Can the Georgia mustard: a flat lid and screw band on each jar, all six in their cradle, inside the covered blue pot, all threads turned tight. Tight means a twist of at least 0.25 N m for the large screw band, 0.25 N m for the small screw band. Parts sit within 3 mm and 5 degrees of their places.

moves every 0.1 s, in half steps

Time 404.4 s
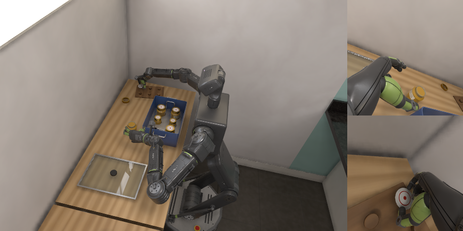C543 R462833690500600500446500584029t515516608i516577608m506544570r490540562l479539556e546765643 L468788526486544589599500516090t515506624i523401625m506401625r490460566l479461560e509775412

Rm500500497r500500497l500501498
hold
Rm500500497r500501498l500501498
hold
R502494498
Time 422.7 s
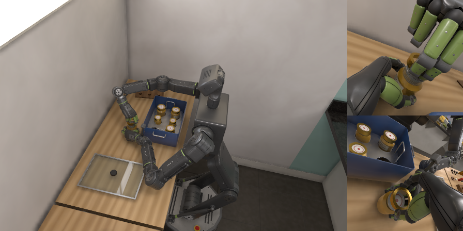C543 R458809561496600504576506435051t516513624i524580625m507579625r490543556l478541551e506755599 L458827562499543590600500501061t515491624i524415625m506414625r490457556l478458551e504801446

R513506495516500519500
R511510496516500519500
R505510497
R500508500503500504500
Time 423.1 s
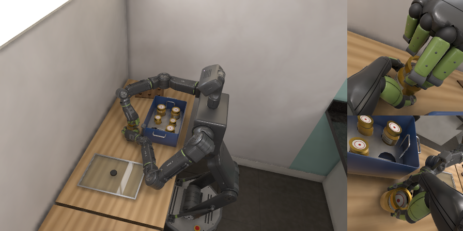C543 R459811561485598513575520437051t516513624i524580625m507579625r490543556l478541551e508753605 L458827562498544590600500501061t515491624i524415625m506414625r490457556l478458551e504801446

R496504503
R493502507
R495502507494500493500
R497502505487500486500
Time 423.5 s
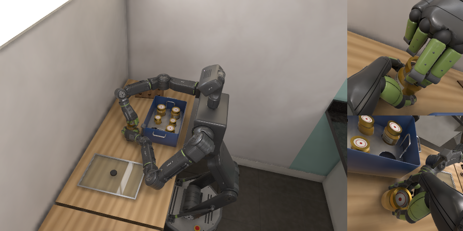C543 R457812562489599510575515436051t516513624i524580625m507579625r490543556l478541551e507754603 L457827562498544590600500502061t516491624i524415625m506414625r490457556l478458551e504801446

R497504505485500485500
R497506505487500484500
R500506502489500488500
R502506500493500493500
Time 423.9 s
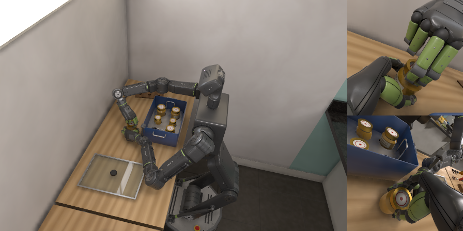C543 R457814562499600501576501435051t516513624i524580625m507579625r490543556l478541551e506757598 L457827562499544590600500501061t516490624i524415625m506414625r490457556l478458551e504801446

R502502500497500496500
R502500500
hold
hold
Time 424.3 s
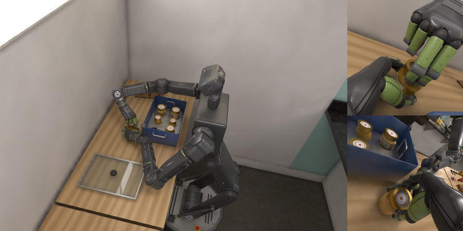C543 R457814562501600500576499435051t516513624i524580625m507579625r490543556l478541551e505758596 L458827562499544590600500501061t516491624i524415625m506414625r490457556l478458551e504801447

R502500500500520502500
R502500500500542502500
R502502502500566500500e529508572
R502502502500584500500
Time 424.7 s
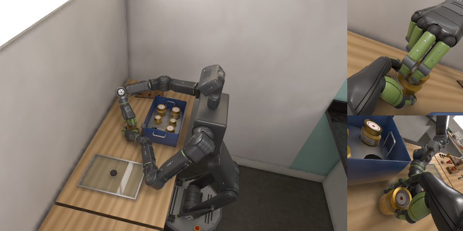C543 R457814562501600500549500413051t516513624i525580625m507579625r490543556l478541551e509759606 L458827562499544590600500501061t516491624i524415625m506414625r490457556l478458551e504801446

R502502502502596502500
R502502500500600502500t503531493i497481497e557500590
R502502498500600502500
R502502498500598500500
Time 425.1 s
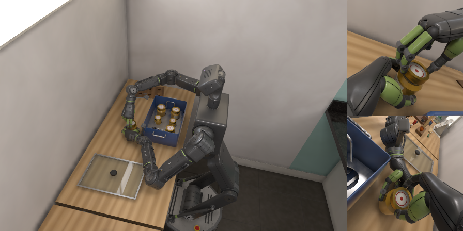C543 R457814563500600501479501402051t516513624i524579625m507578625r490543556l478541551e520758624 L458827562499544590600500501061t516491624i524415625m506414625r490457556l478458551e504801447

R501502496500588500500
R501504496498578502500 L502498498
R501504496500574502500 Lt501468494
R502504498500572500500
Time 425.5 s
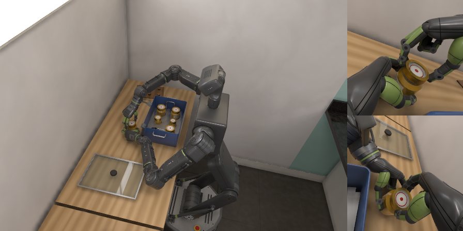C543 R457814563501600501430501429051t516512624i524578625m507578625r490543556l478541551e526754632 L458827562499544590600500501061t516490624i524415625m506414625r490457556l478458551e504801446

R501504496500572500500
R501504496500576502500
R501502496502584502500i498484497m500489498
R501502496500592502500
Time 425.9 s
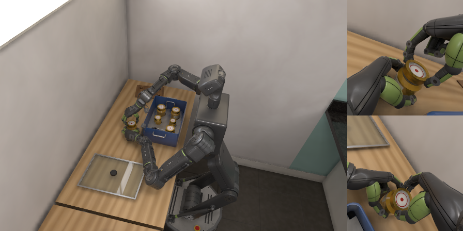C543 R457814563501600500402501479051t515512624i523578625m506577625r490543556l478541551e525753631 L458827562499544590600500501061t516490624i524415625m506414625r490457556l478458551e504801447

R501502494500598502500
R499502494500600502500
R499502494502602502500
R501502496502602502500t507533493e449520419
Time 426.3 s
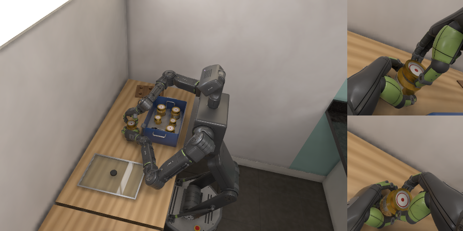C543 R457814562501600500413501550051t513512624i523578625m506578625r490543556l478541551e516757619 L458827562499544590600500501061t516490624i524414625m506414625r490457556l478458551e504801447

R501502496502604502500
R501502496502604502500e456498415 Lt499469494i499518499
R501502496502602500500e455462411
R501502496502600500500e462448414
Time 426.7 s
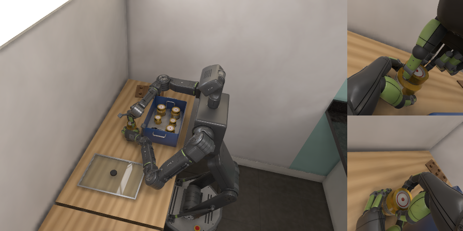C543 R457814562501600500470500595051t513512624i523578625m506578625r490543556l478541551e507756603 L458827562499544590600500501061t516490624i524414625m506414625r490457556l478458551e504801446

R499500496500592502500e472458424
R499500496500578502500t508533493m499487497e480466435
R499500496500558502500e488480451
R499500496500540502500e493486465
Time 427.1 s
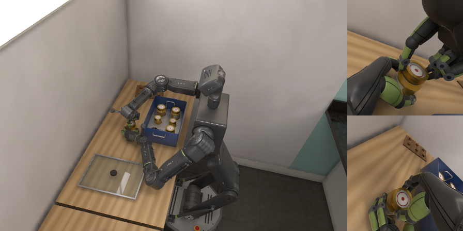C543 R457814562501600501521499598051t515513624i523579625m505579625r490543556l478541551e503748590 L457827562499543590600500501061t516490624i524414625m506413625r490457556l478458551e504801446

R500500498500522502500
hold
hold
R500500500498500500500
hold
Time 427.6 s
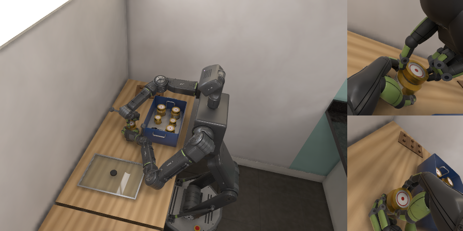C543 R457814562501600501527499596051t515513624i523580625m505579625r490543556l478541551e503747588 L457827562499544590600500502061t516490624i524414625m506413625r490457556l478458551e504801446

R502498500500500500500
hold
hold
hold
R498498500t504527495i499484498m501489498
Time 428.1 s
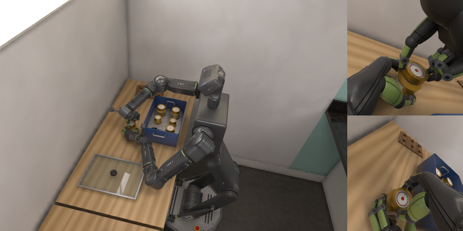C543 R458814562501600501526499596051t516513624i523580625m505578625r490543556l478541551e503747588 L457827562499543590600500502061t515490624i524414625m506413625r490457556l478458551e504801446

R498500500t501511499i500493499m500495499
R498500500498500502500t500499500i500501500m500501500
R500500500498498502500t501497500i500503500m500503500
R500500500500484502500t501495500i500504500m500504500
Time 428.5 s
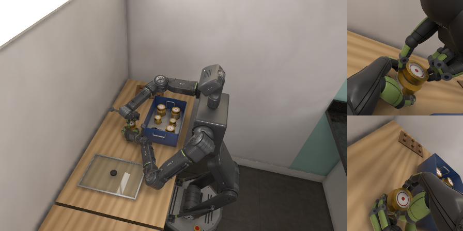C543 R457815562501600500526500596056t515511624i523582625m505581626r490543556l478541551e503747588 L457827562499544590600500502061t515490624i524414625m506413625r490457556l478458551e504801446

R500498500500464502500t501492500i500508500m501507500r500499502l500500502
R500496500500434500500t499495500i501507500m501507499r500498506l500499503
R502496502500410500500t499498500i501502500m501505499r500499505l501498506e515466554
R504498501500398500500t499501500m501501500r500499503l500499504
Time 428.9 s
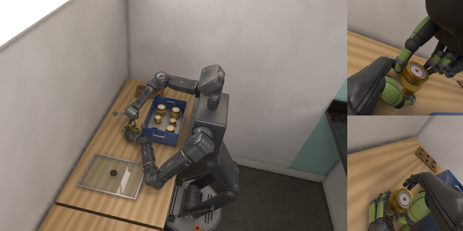C543 R457815562500600500482500598069t516505624i523589625m506589625r490541561l478540554e504743595 L457827562499543590600500501061t515490624i524414625m506413625r490457556l478458551e504801446

R503498504500394500500m500499500r500500502
R502498502500394498500m500498500r500500502l500500502e531474571
R502498502500394498500r500500502
R502498500500394498500r500500502e545482579 Lt502469495m500517497
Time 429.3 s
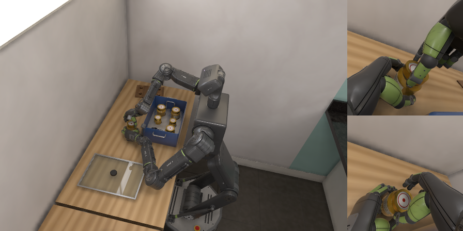C543 R457815562501600501417500556067t515506624i524588625m506588625r490541563l478540558e511737611 L458827562499543590600500501061t515490624i524414625m506413625r490457556l478458551e504801446

R502498502498394498500r500500502l501500502
R502498502498394498500e548486566
R502498502498398500500r500499501
R502498500498418500500r500499501e523478522
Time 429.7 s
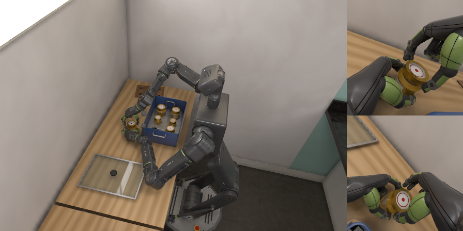C543 R458815562501600501402501482067t515506624i524588625m506587625r490541565l479539559e521734624 L458827562499544590600500501061t515490624i524414626m507414625r490457556l478458551e504801446

R500498500498440500500
R500498498500450500500e501476494
R500498500500452500500
R500496498500452500500e501514506
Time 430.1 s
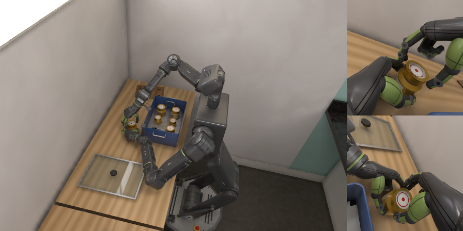C543 R457815562501600501417501444067t515506624i524588625m506587625r490540566l479540560e522729625 L458827562499544590600500501061t515490624i524414626m507414625r490457556l478458551e504801446

R502498498500452500500e504554520
R504500499498450498500e507578525
R504498499498450498500e503582516 Lt503469494i498518498m499517497
R504498499500442500500e499584504 Le498500502
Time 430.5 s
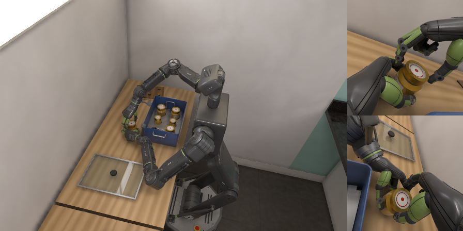C543 R457815562501600500442501419067t515506624i524588625m506587625r490540566l479540560e524742629 L458827562499544590600500501061t515490624i524414625m507414625r490457556l478458551e504801447

R504498499500426500500e487586484
R504498497500412500500
R502498498498402500500
R502496498498396500500
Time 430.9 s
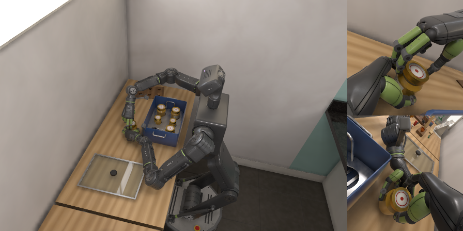C543 R457815562500600500499500400067t515506624i524588625m506587625r490540566l479540560e518756622 L458827562499544590600501501061t515491624i524415625m506414625r490457556l478458551e504801446

R502498498500394500500
R502496498500400500500e443492391
R504496497500426500500
R502494500502454502500
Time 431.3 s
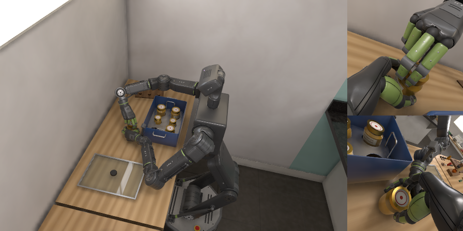C543 R457814562501600499562499422067t515506624i524588625m506587625r490540566l479540560e508757603 L458827562498544590600501501061t515491624i524415625m506414625r490457556l478458551e504801447

R504498501502476502500
hold
hold
hold
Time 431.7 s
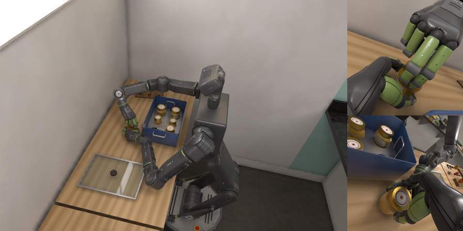C543 R457814562500600500570500429067t515506624i524588625m506587625r490540566l479540560e506756600 L458827562498544590600501501061t515491624i524415625m506414625r490457556l478458551e504801446

hold
hold
R502498500
R502500500
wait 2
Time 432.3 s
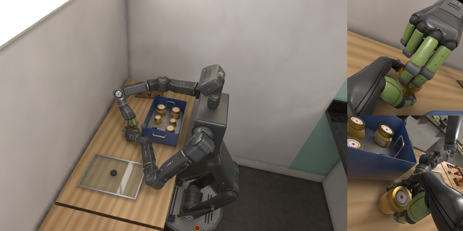C543 R457815562500600500570500428067t515506624i524588625m506587625r490540566l479540560e506756600 L458827562498544590600501501061t515491624i524415625m506414625r490457556l478458551e504801446

hold
Rt500512500i500488500m500488500
hold
Rt500511500i500488500m500488500
R502498500502504500500t500503500i500498500m500499500
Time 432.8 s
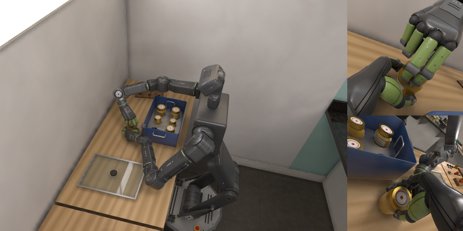C543 R457815562500600500570500428053t515512625i524581626m506579626r490540566l479540560e506756600 L458827562498544590600501502061t516491624i524415625m506414625r490457556l478458551e504801446

R502498502502522500500t501516498i499493499m500495498r500501498l500500498
R500498502500544500500t502528495i498488498m500490497r500500497e517494545
R503498504500568502500t503530493i498485497m500487496r500500497l501500497
R502498502500586502500t504531493i498482497m500485496r500500497
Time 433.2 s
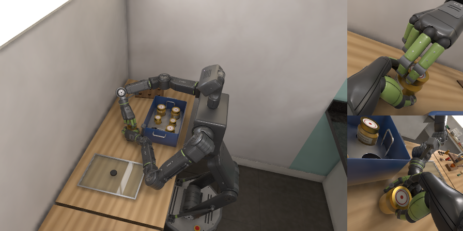C543 R457815562500600501545501411051t514514624i524581625m506579625r490540563l479540557e510756609 L458827562499543590600501501061t515491624i524415625m506414625r490457556l478458551e504801446

R504498501500598502500r500500497l501500498
R504498499500602502500r500500497l500500498e556484582
R504498497498596500500r500500497l500500498
R503500495498586500500e533454542
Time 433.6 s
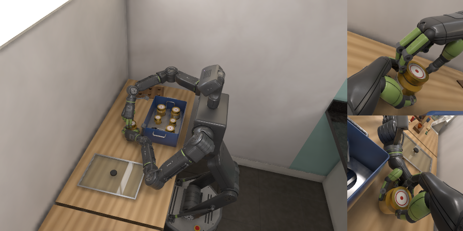C543 R457815563500600501476501403050t514513625i524580625m506578625r490540560l479540555e521753626 L458827562499544590600501501061t515491624i524415625m506414625r490457556l478458551e504801446

R501500496500578502500r500501497l500501498
R501500496502570502500
R501500496500562502500
R503500493500558500500t506532493i499484498r499501499l500501498e500478498
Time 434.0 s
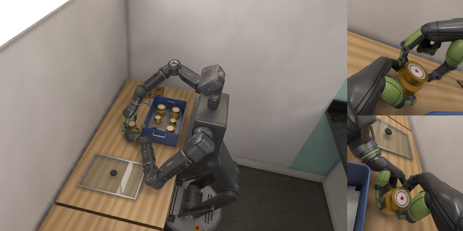C543 R457815563500600501431501428050t513513624i524580625m506577625r491541557l479541553e524741630 L458827562498544590600501501061t515491624i524415625m506414625r490457556l478458551e504801446

R503500493500560500500
R501500496500564502500
R499502496500564502500r500501499
R499500494502574502500
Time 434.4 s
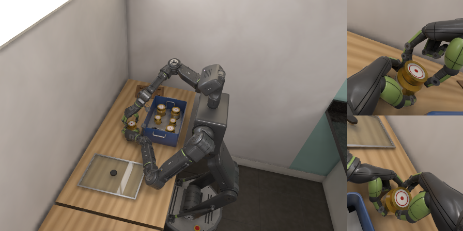C543 R457815563501600500406501465050t513513624i524579625m506577625r490542556l478541551e524740629 L458827562498543590600501501061t516491624i524415625m506414625r490457556l478458551e504801446

R498500492502590502500
R498500492503602504500t508533492m499487497r500501500
R497500495503606504500e447520429
R497500495503606504500
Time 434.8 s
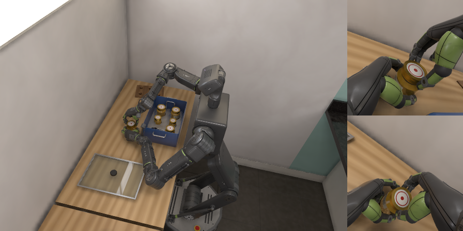C543 R458815563501600500406501534051t513512624i524579625m505577625r490543556l478542551e516744619 L457826562498543590600501502061t517490624i524414625m506414626r490457556l478458551e504801446

R499500494502608502500e448520415
R499500494502602502500 L504500501500500500500
R499500494502590502500 Lt498469494
R499500496502570502500
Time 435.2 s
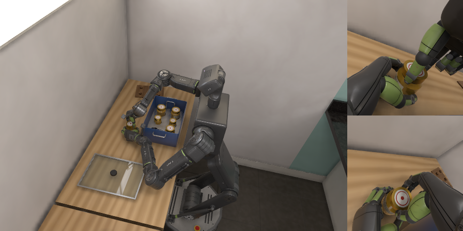C543 R457815562500600500453500588051t514513624i524580625m505577625r490543556l478542551e507749604 L457826562498543590600500502061t518490624i523414625m506414626r490457556l478458551e504801446

R499500496502550500500
R499500496500538500500e489510467
R500500498500536500500e489500467
R498500498500534500500e489494467 Lt497470494
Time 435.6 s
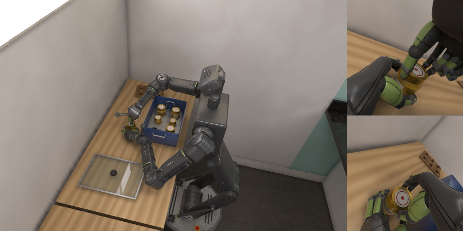C543 R458815562500600500483500599051t513513624i524580625m505577625r490543556l478542551e505751597 L457827562499543590600500502061t517490624i523414625m506414626r490457556l478458551e504801446

R497498496500534500500e492486469
R497498496500534500500t511532493
R498498498500534502500e492494469
R498498500500528502500t513533492i497484497m500485496
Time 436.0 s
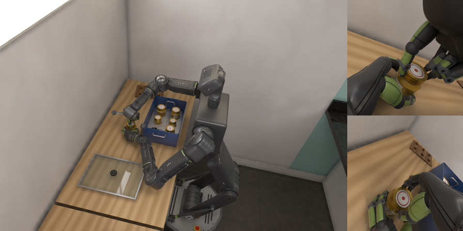C543 R458815562500600500507500600051t511514624i525580625m506579625r490543556l478542551e503749592 L457827562499543590600500501061t514489624i524414625m506413626r490457556l478458551e504800446

hold
R502498502500500500500 L502498500500500500500t503471495m500519496
hold
Rt514532493
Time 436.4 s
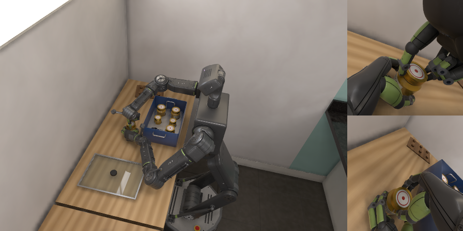C543 R458816562500600500510500599051t513514624i524580625m506579625r490543556l478542551e503749592 L457827562500543590600499500061t513489624i524414625m507413626r490457556l478458551e503799446

hold
hold
R500496500500492500500 Lt504473496i499517498m499517496
R500496500500482500500 Lt502488499i499508500m500508499
R500498500502480500500 Lt500501500i500499500m500499500
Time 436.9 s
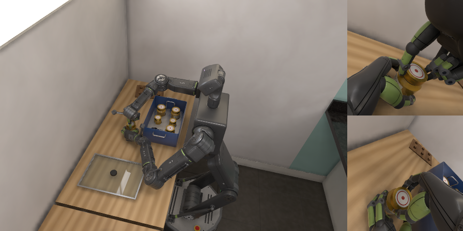C543 R458816562500600500503500600051t516513624i523580625m506578625r490543556l478542551e504748593 L457827562500543590600499500062t514490624i524414625m507413626r490457556l478458551e503799446

R500498500502482500500 Lt499502500i500497500m500497500
Rt507533492 Lt499504500i500496500m500496500
Rt501533492m500488497 Lt500515500i500488500m500488500r500502502l500501501
R498500502500500500500 Lt501516500i499488500m500485499r500501504l501502505
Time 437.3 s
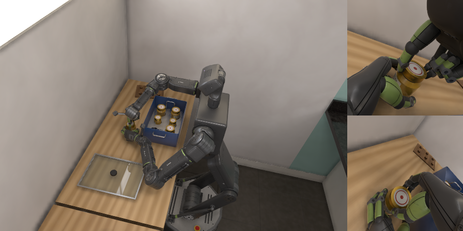C543 R458815562500600500495500600050t523513624i522580625m505576625r490543556l478542551e504748594 L457827562500543590600499501075t513495624i524406626m507406626r490458557l478458551e504800446

Rt497533492 Lt501511500i500492500m500492499l500501503
Lt501503500i499500500m499501500r500501506l501501506
Rt498532493m501488497 Li500502500
Li500502500r500501505
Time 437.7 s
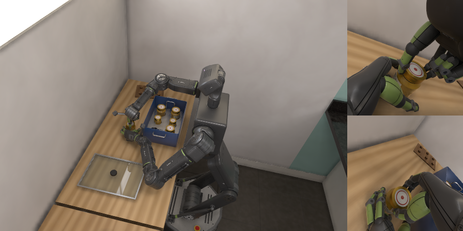C543 R457816562500600500495500600051t520513624i522581625m505577625r490543556l478542551e504748594 L457827562499543590600499501092t514506624i523400626m506400626r490460563l479460558e504800446

Rt499532492 Lm500501500r500500502
Lr500500502l500501501
R504488499 L503494485
R504474499t498532492i500483497 L503492467
